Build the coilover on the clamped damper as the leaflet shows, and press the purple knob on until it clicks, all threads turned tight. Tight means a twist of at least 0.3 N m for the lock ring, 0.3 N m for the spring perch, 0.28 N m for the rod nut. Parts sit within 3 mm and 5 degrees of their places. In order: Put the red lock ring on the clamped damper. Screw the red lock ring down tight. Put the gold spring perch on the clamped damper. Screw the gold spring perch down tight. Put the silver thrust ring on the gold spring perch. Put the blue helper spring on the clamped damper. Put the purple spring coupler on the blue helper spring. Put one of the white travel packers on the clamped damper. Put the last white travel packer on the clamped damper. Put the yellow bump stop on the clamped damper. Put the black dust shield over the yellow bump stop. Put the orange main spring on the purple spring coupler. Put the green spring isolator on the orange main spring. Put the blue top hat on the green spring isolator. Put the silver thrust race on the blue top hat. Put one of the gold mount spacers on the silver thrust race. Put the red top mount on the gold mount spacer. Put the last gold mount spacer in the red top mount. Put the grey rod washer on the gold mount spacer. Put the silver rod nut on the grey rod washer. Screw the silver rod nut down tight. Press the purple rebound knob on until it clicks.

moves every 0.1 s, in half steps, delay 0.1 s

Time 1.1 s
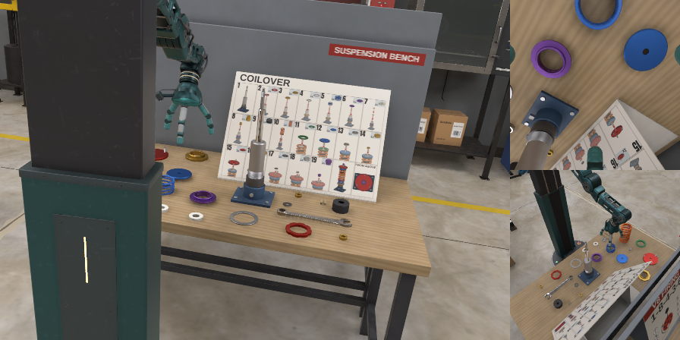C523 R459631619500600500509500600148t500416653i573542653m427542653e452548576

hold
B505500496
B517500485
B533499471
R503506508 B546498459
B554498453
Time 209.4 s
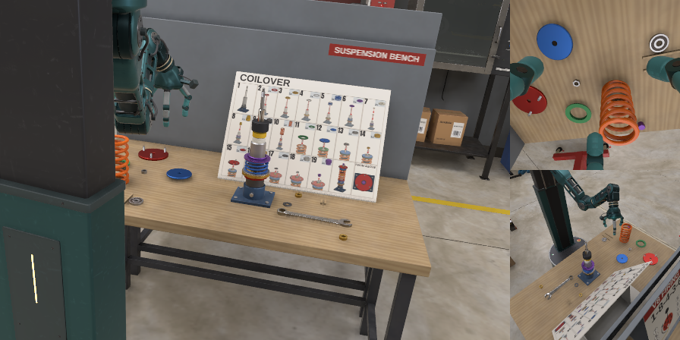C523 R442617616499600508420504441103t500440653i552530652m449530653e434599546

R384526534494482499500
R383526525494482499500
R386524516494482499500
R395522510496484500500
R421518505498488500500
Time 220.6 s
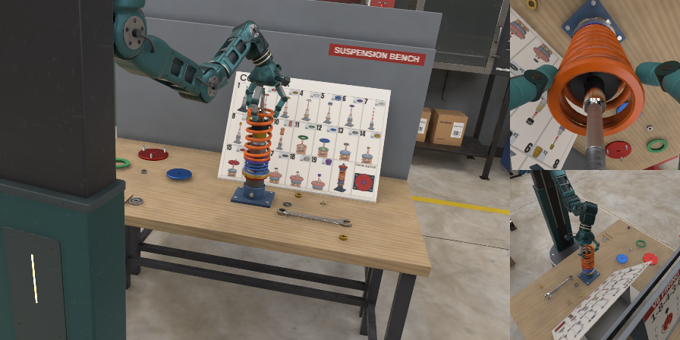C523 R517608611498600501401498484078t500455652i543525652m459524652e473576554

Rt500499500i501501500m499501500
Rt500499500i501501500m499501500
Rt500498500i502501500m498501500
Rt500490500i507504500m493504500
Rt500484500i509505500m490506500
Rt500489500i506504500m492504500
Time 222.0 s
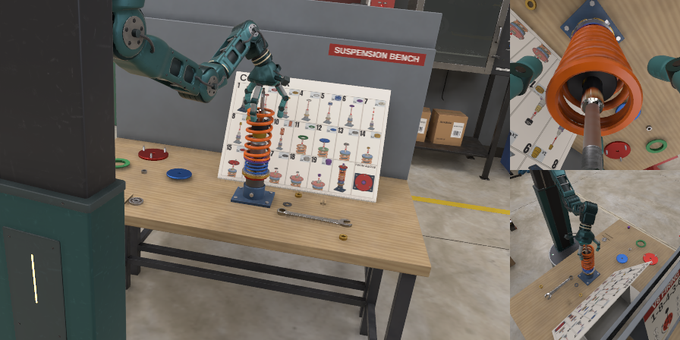C523 R517607611498600501401498484105t500440652i552530653m448530653e473576554

R500432500
R498422500
R494424501498498500500t500503500i498499500m502499500
R477446510498490500500t500505500i497498500m503498500
R458478518498482500500t500511500i489494500m511494500
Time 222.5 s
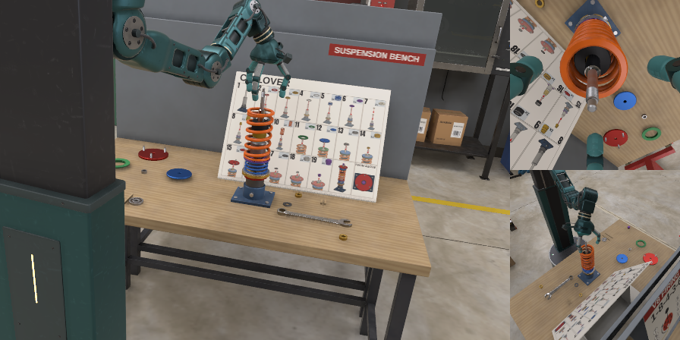C523 R517589611498600501401499483104t500440652i552530653m448530653e475566558

R433516526498474498500t500501500i499499500m501499500
R417544533496466498500t500506500i491495500m509495500
R410562536496462498500t500495500i504502500m496502500
R412570536498462498500
R415576534498462500500
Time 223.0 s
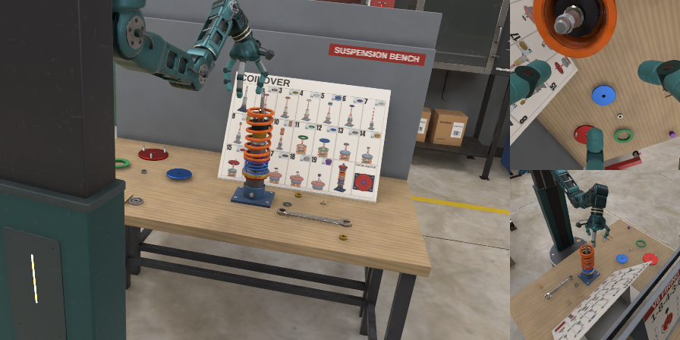C523 R499594618500600498409500459087t500447653i544526653m456526653e464572560

R418578535498464500500
R417580533500466500500
R415580528500466500500
R414580522500466500500
R412578516502466500500
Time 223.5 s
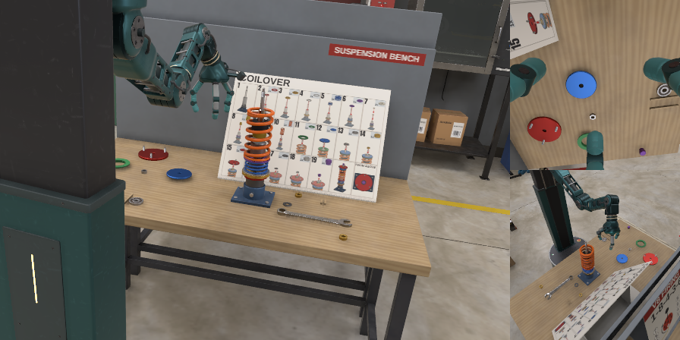C523 R477615627502600496428499431098t500443652i549529653m451528653e451584557

R411578510502466500500
R411576506502468502500
R409576502502468502500
R408578496502468502500
R409576490502470502500
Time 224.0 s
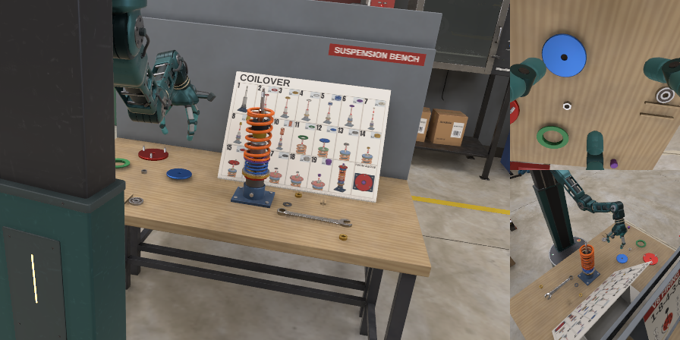C523 R453636630503600498452499412098t500443652i549529653m451528653e440594551

R411574484502472504500
R415570480502472504500
R424564479504474504500
R441548483504482502500
R461530488502488502500
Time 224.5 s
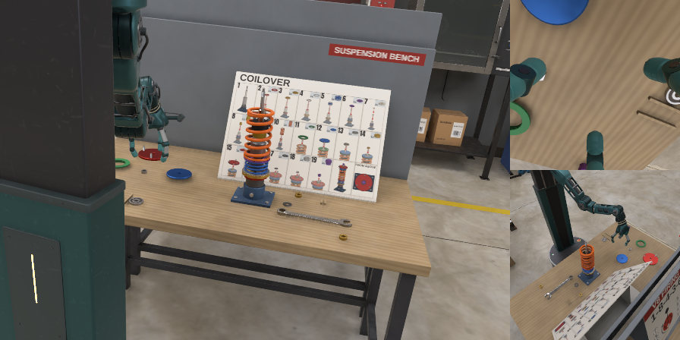C523 R429655626501600500477500403098t500443652i549529653m451528653e432602543

R482514494
hold
hold
hold
B504500504
